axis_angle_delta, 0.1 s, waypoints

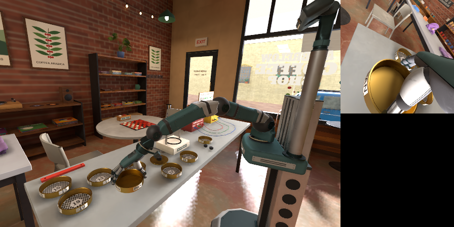R 627 533 102, 1 1 -100, 74 67 1, 96, tips 15 -22 118, 22 114 120, 4 113 122. Base. Camera 246 1019 550, 37 -90 -22, -92 -38 4

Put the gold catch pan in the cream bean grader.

position: -3.7 -14.5 2.0; rotation: -0.07 0.06 -1.00 7.5; thumb: 0.0 2.7 0.7; index: -0.1 -2.2 0.6; middle: 0.1 -1.2 0.2
base: 0.0 0.0 0.0
